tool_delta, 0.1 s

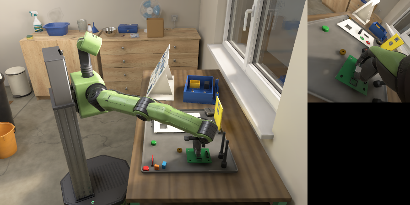R 187 781 899, 1 100 -1, 2 1 100, 19, tips 15 30 124, 23 63 125, 6 64 125, -10 40 62. Base. Camera 825, -1 49 87, 100 2 0

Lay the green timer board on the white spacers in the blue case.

R500501488500500500485t502518494i499490497m500491497r500500497 B500500500
